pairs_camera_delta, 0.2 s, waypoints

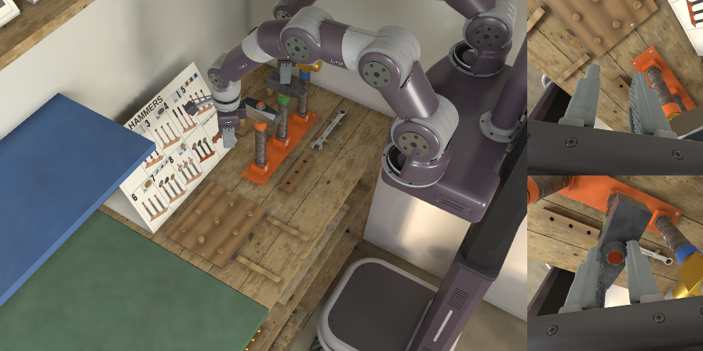R 60 -282 1693, 0 62 78, -1 -78 62, 25. L -90 -97 1535, -1 62 79, -12 -78 61, 32. Base. Camera 1452, 1 -62 -79

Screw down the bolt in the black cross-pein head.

R: position x=-1 y=+0 z=+0 rotation rx=-0.1 ry=-33.3 rz=-42.2 | L: position x=+0 y=+0 z=+0 rotation rx=+0.3 ry=+0.6 rz=+0.5 | base forward=+0 left=+0 turn_left=+0.0
